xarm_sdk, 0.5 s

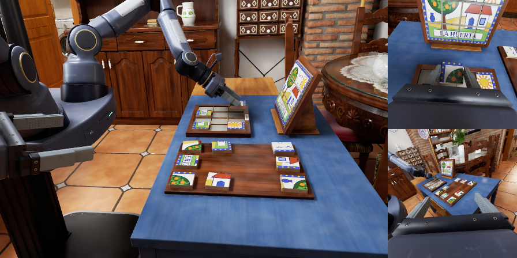R 323 -416 242, 64 74 -23, 73 -67 -14, 110. L 588 228 76, 79 -2 -61, -2 -100 0, 55. Base. Camera 577 -806 435, -13 90 -41, 99 12 -5
right.set_servo_cartesian([323.0, -416.2, 242.0, -149.2, -74.4, 17.4])
right.set_gripper_position(850)
left.set_servo_cartesian([588.3, 228.5, 75.7, 179.9, -52.6, -1.1])
left.set_gripper_position(424)
base.move(0.0, 0.0, 0.0)

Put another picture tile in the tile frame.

right.set_servo_cartesian([322.9, -415.9, 242.1, -149.5, -74.4, 17.6])
left.set_servo_cartesian([583.1, 299.2, 56.3, 180.1, -53.0, -0.3])
left.set_gripper_position(355)
base.move(0.0, -0.1, 0.0)
